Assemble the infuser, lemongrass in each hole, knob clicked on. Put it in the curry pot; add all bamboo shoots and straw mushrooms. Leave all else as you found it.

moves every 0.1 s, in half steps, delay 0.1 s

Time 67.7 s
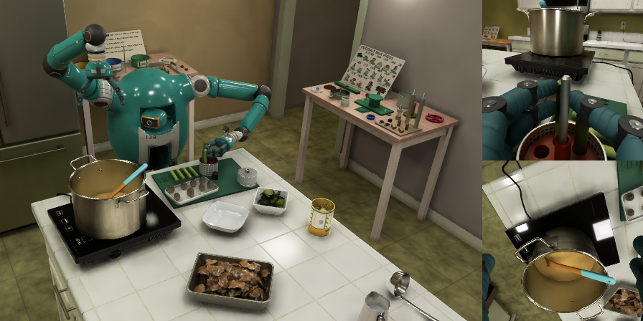C530 R382676644503599488596500527126t500425646i512574647m488574647e331660688 L476754699437501422422500563008t500513645i512488646m488488646e539729810

Li500498500
Lm500498500
Lt500501500i500499500m500498500
Lt500502500
L500490500i500499500
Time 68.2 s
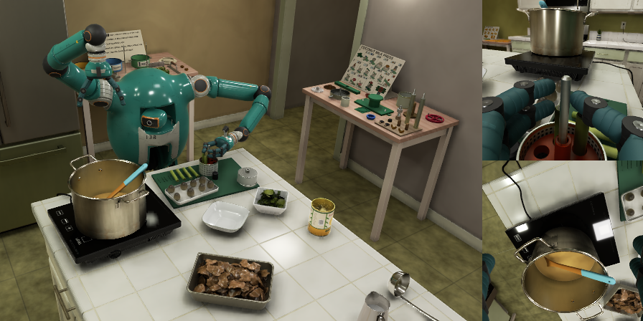C530 R382676644503599488596500527126t500425646i512574647m488574647e330660688 L476754699437501422422500563014t500516645i512485646m488485646e539729810

L500474500m500499500
L500452500
L497438500503498500500
L493444496508496499500
L485458493514492499500
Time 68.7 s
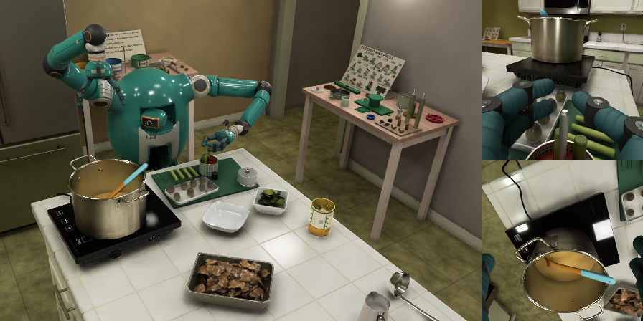C530 R383676644503599488596500527126t500425646i512574647m488574647e330660688 L476747699438501422422500562016t500517645i512484646m488484647e540722811

L481478489522486495500
L476496488526484494500
L472502487529482493500
L473504485531482495500
L473502485531482495500
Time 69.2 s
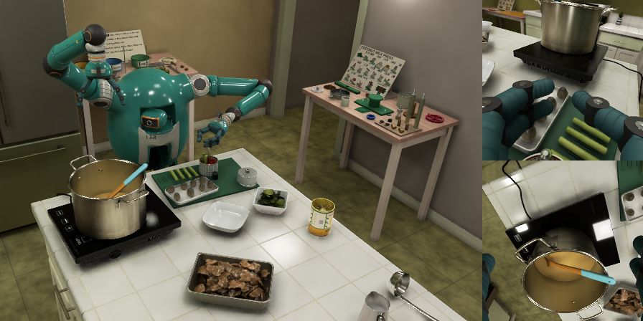C530 R382676645503599488596500527126t500425646i512574647m488574647e331660688 L471740695449522417414491551016t500517645i512484646m488484647e540721807

L473504485531480492500
L475504484531480492500
L475504484532482493500
L473504485532482493500
L475504484531480495500
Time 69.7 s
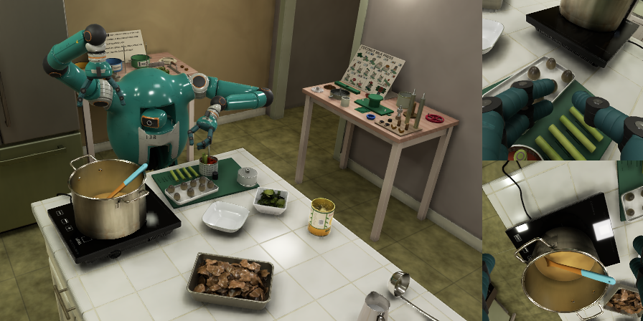C530 R383676645503599488596500527126t500425646i512574647m488574647e331660688 L464741691465548420406484531017t500518645i512484646m488484647e540724787

L475504484529480493500
L473504482531482492500
L473502482532482493500
L475504484532482493500
L476508485531482492500
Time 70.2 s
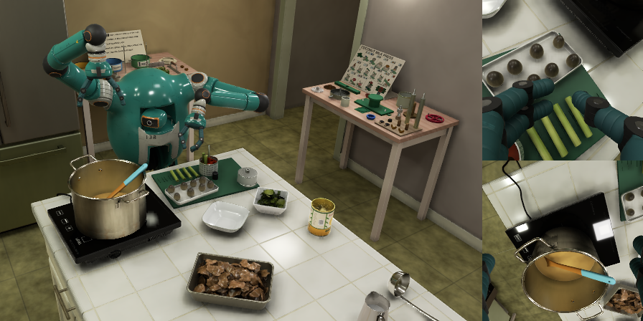C530 R383676644503599488596500527126t500425646i512574647m488574647e331659688 L457743687482572433402484509017t500518645i512484646m488484647e531719759

L476514485529482493500
L480524486531480495500
L483532489531480495500
L485534490529482493500
L486536488529482493500
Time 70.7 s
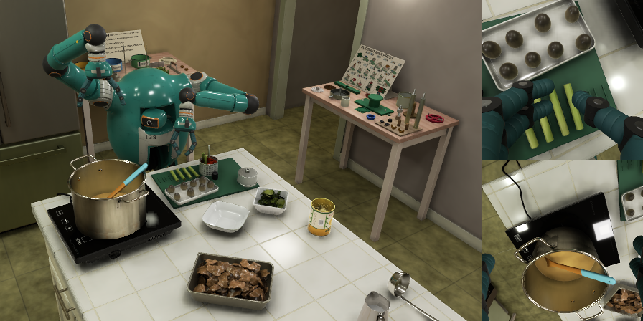C530 R382676644503599488596500527126t500425646i512574647m488574647e331660688 L452747684496588453401490489017t500518645i512484646m488484647e518714741

L486538488531482495500
L485538490531482495500
L485538490529482493500e452488467
L486538488529484493500e452478470
L488536490529484493500e451488471
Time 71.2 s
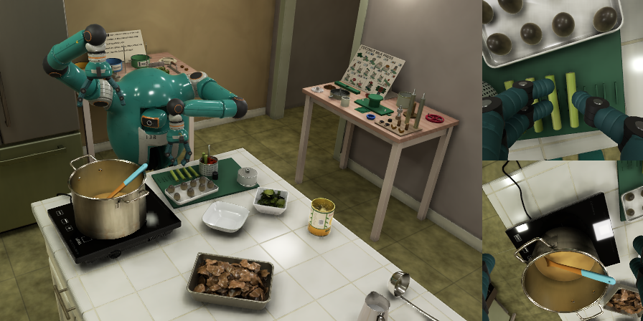C530 R383676644503599488596500527126t500425646i512574647m488574647e330659688 L448758681508598480404502471017t500518645i512484646m488484647e505713730

L488534492526484494500e454496474
L490524494520488496500e464492480
L494516495511492499500e478492489
hold
L500500500500500500500
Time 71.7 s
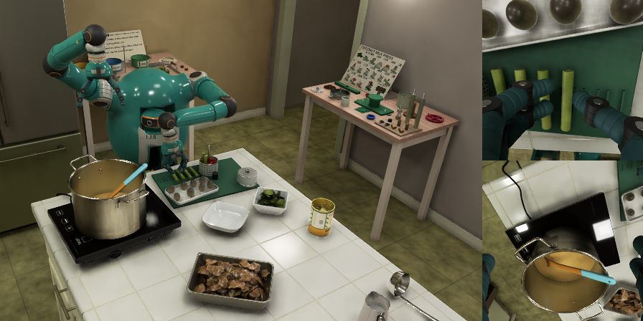C530 R382676644503599488596500527126t500425646i512574647m488574647e331659688 L445767680514599505410515460017t500518645i512484646m488484647e494710724

L500502500
hold
hold
L500506500500498500500
L500512500
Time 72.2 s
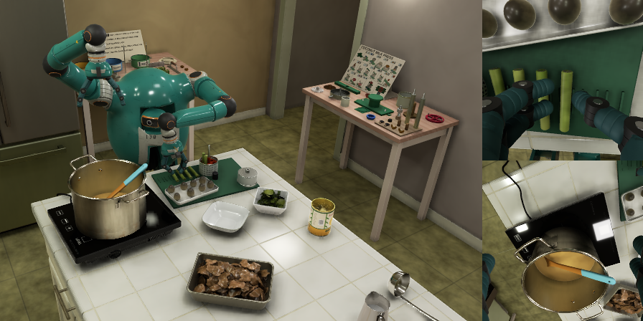C530 R382676644503599488596500527126t500425646i512574647m488574647e330659688 L445767679514599506410516459017t500518645i512484646m488484647e494710724

L501520498
L501524498500498500500
L501524498
L500520500
L500516500
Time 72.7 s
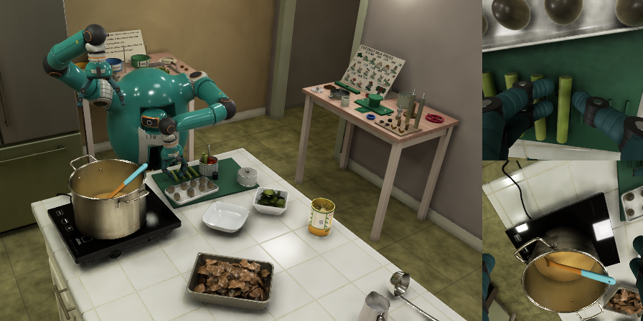C530 R383676644503599488596500527126t500425646i512574647m488574647e330659688 L445772679514599507411516458017t500518645i512484646m488484647e494713723

L500514500
L500512500
L500508500
Li500499501
Lt500501501
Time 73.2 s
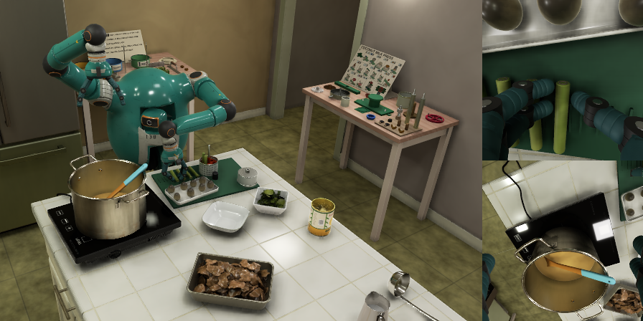C530 R382676645503599488596500527126t500425646i512574647m488574647e330659688 L445776679514599506411515458016t500517644i512484647m488484647e494715723

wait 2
Lt500497501i500506500m500505500
hold
Lt500496501i500506500m500505500
Lt500498501i500506500m500505500
Lt500497498i500504498m500503498
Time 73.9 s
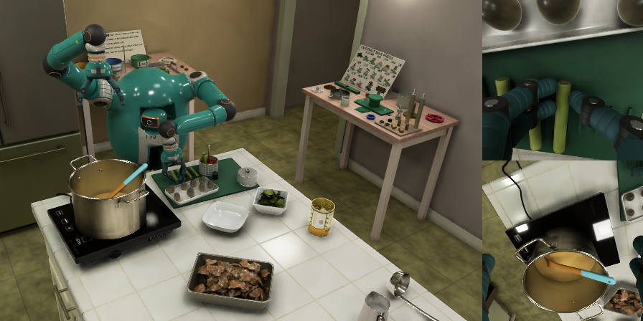C530 R382676645503599488596500527126t500425646i512574647m488574647e330659688 L445775679514599506411515458010t500514645i512487647m488487647e494715723

Lt500492496i500507496m500506497
Lt500487494i500510495m500509496
Lt500489495i500509496
Lt500493498i500506498m500506498
hold
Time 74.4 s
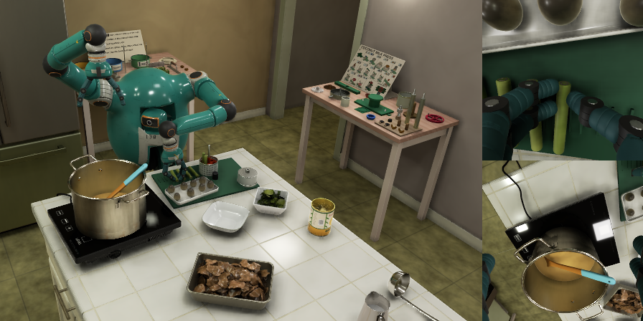C530 R382676645503599488596500527126t500425646i512574647m488574647e330659688 L445776679514599506411515458007t500512644i512489646m488488646e494715723

L502500501
L500494500
L502482501
L503468503496504502500t500492497i500507497m500506498
L505458504489510507500
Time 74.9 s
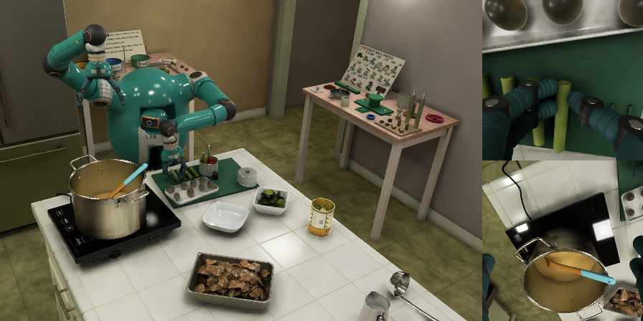C530 R383676644503599488596500527126t500425646i512574647m488574647e330659688 L445774679514599507411516458007t500513645i512489647m488488646e494714724

L509454505485516511500
L513450506483520514500
L515450507479524516500
L515450507479524516500
L515450510479524516500
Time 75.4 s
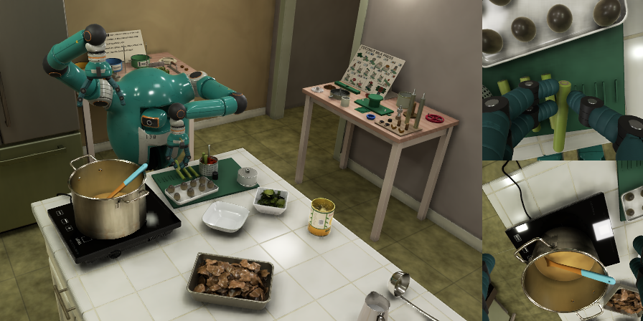C530 R382676644503599488596500527126t500425646i512574647m488574647e330659688 L448760680502599488403498474007t500513645i512489646m488488646e506709730

L513450509479524516500
L515450507479524516500
L515452507479524516500
L515452507479524516500
L515450507480524517500
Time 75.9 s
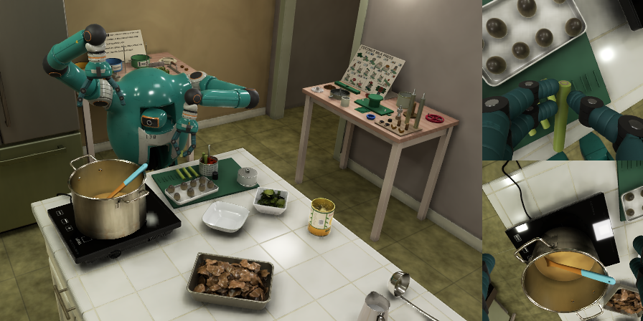C530 R382676644503599488596500527126t500425646i512574647m488574647e330659688 L451746682482593469402480499007t500513645i512489646m488488646e519707743

L516450506479524516500
L516456506479524516500
L516462509479524516500
L521470510477524517500
L523482509477524517500
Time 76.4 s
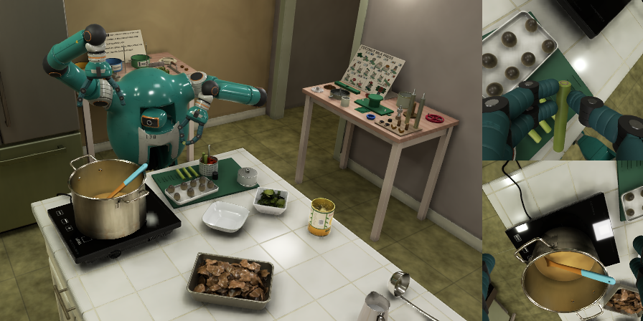C530 R382676644503599488596500527126t500425646i512574647m488574647e330659688 L455733684459581458409468527007t500513645i512489646m488488646e529710755

L526492509479524516500
L526496509479524516500
L526498509479524516500
L528500511479524516500
L528500511479524516500
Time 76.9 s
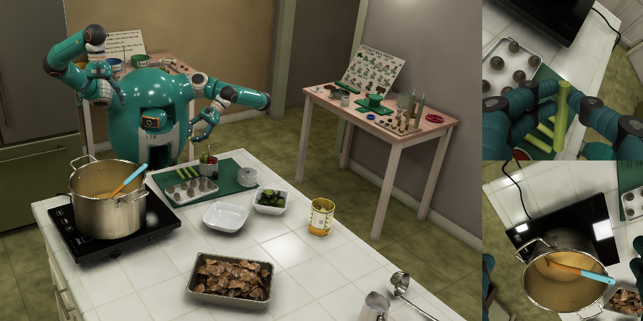C530 R382676644503599488596500527126t500425646i512574647m488574647e330659688 L462730687438563455424463554007t500513645i512489646m488488646e536721770

L525498511477524517500
L525498511477524517500
L526498509479526516500
L526498509477526515500
L525500508477524515500
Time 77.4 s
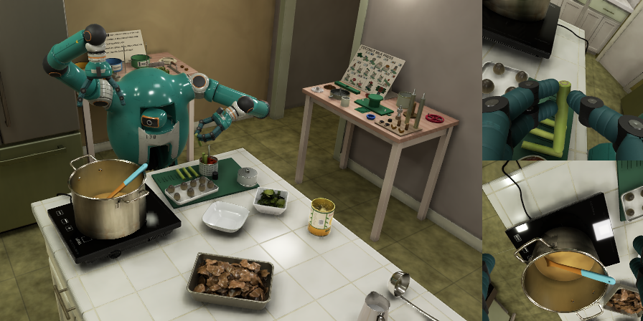C530 R382676645503599488596500527126t500425646i512574647m488574647e330659688 L468729690420545459443466574007t500513645i512489646m488488646e536735777

L525500508479524516500
L526498509477524517500
L526498509477524517500
L525498508479524516500
L525498508477524515500
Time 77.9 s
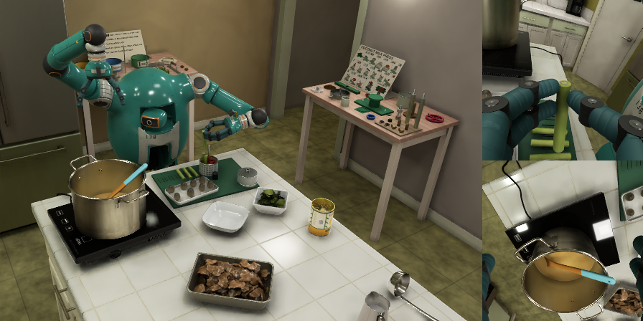C530 R383676645503599488596500527126t500425646i512574647m488574647e330659688 L475728693406521474469478593007t500513645i512489646m488488646e532747776

L525498508477524515500
L523500509479524516500
L522500508480524514500
L519498506482520511500
L512496505488512508500t500491496i500506498
